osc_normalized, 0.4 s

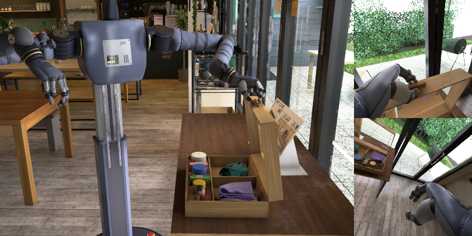R 479 -322 469, 0 1 -100, 82 57 1, 30, tips 15 24 124, 24 69 125, 6 69 125, -10 40 66, -21 39 60. L 549 418 388, 62 -6 -78, -48 -82 -32, 11, tips 15 -35 124, 24 -61 125, 6 -60 125, -9 -41 61, -21 -40 55. Base. Camera 1617 -466 743, -85 43 -30, 45 89 -2

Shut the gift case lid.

[0.000, 0.000, 0.000, 0.000, 0.000, 0.000, 0.38, 0.000, 0.000, 0.000, 0.000, 0.000, 0.000, 0.000, 0.000, 0.000, 0.000, 0.000, 0.000, 0.000, 0.000, 0.000, -0.110, -0.198, -0.040, 0.141, -0.099, -0.009, 0.72, 0.000, 0.000, 0.000, 0.000, 0.000, 0.000, 0.000, 0.000, 0.000, -0.006, 0.000, 0.009, -0.002, 0.001, 0.008, 0.000, 0.000, 0.000]
